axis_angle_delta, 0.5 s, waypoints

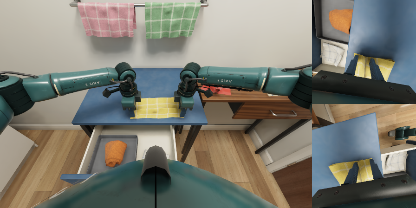R 488 -120 194, 1 0 -100, -100 0 -1, 34. L 488 107 194, 0 0 -100, 100 0 1, 34. Base. Head 0 48. Camera 108 0 666, 67 0 -74, 0 -100 0

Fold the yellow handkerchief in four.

right position: -0.2 -1.3 3.4; rotation: 0.17 -0.71 -0.68 0.1
left position: -0.2 0.1 3.2; rotation: -0.13 0.20 0.97 2.0
head: 0.0 -0.1
